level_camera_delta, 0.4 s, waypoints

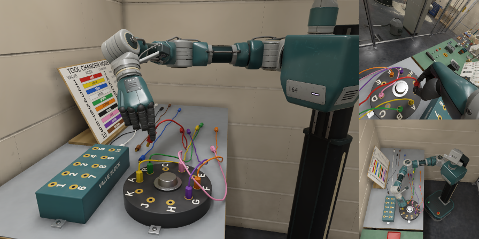R -66 222 555, 19 98 7, 26 2 -97, 3, tips 16 35 124, 15 60 126, 7 45 63, -10 43 56, -22 42 51. Base. Camera 404, 0 32 95, 100 -1 0

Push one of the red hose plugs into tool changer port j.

R500540448502536466497t500514496i502486495m500500500r500499500l500500500 B500500500
